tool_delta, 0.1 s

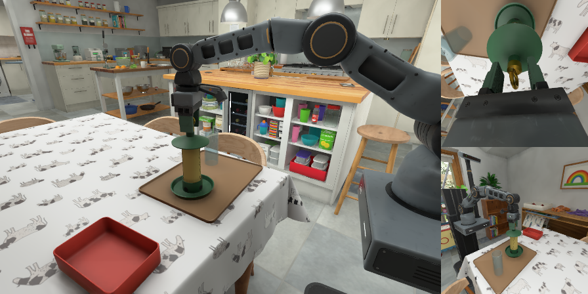R -90 215 653, -1 100 1, -19 1 -98, 46. Camera 444, 0 40 92, 100 -1 0

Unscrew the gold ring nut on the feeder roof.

R500500500499501555500
